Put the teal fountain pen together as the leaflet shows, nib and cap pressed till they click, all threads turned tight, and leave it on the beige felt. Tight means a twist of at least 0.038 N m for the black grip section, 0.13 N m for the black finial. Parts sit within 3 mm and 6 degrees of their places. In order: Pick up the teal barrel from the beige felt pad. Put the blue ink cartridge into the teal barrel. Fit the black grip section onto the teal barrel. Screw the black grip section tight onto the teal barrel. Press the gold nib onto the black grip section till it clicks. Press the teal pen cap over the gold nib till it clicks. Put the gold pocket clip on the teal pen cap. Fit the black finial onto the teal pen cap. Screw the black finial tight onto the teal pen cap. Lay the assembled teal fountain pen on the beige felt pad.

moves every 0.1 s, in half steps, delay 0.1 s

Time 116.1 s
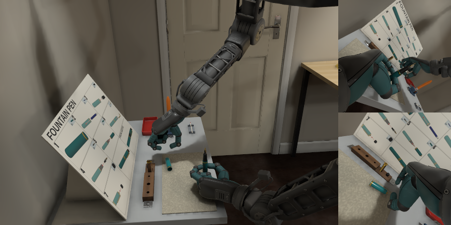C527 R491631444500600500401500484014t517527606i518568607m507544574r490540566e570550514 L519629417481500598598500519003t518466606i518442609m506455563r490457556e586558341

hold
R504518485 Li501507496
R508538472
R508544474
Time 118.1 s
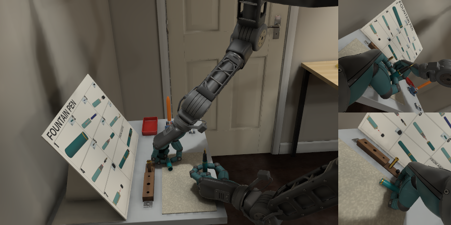C527 R492642439500600500401500484007t517529606i518558607m507544574r490540566e570554506 L519629417481500598598500519003t518466606i518442608m506455563r490457556e586558341

Rt501501500i499500500
Rt501504499i500499499m500500499r500500499
R507506503t501507498i501496498m500500497r500500497
Rt501507497i501494497
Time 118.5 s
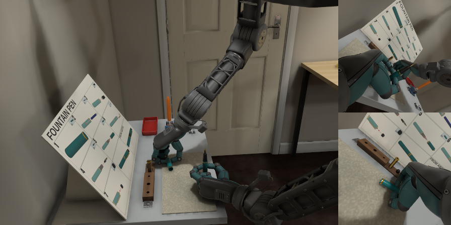C527 R492642439500600500401500484005t518530606i519557607m507544573r490540565e570554506 L519629417481500598598500519003t518466606i518442608m506455563r490457556e586558341

Rt500506497i501492497m500500497r500500497
Rm500500497r500500497
Rt500505498m500500497
Rm500500497r500500497
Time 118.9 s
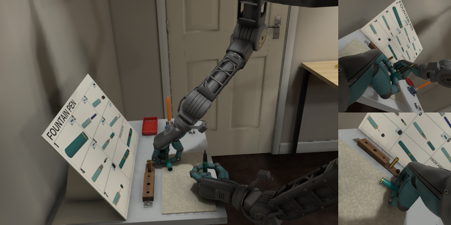C527 R492642439500600500401500484002t518533606i519557607m507544569r490540561e570554506 L519629417481500598598500519003t518466606i518442608m506455563r490457556e586558341

R503494504502498502500
R504474501503496504500m500500497r500501497
R506452497506490511500
R509444492509484519500m500500497r500501498e512486526
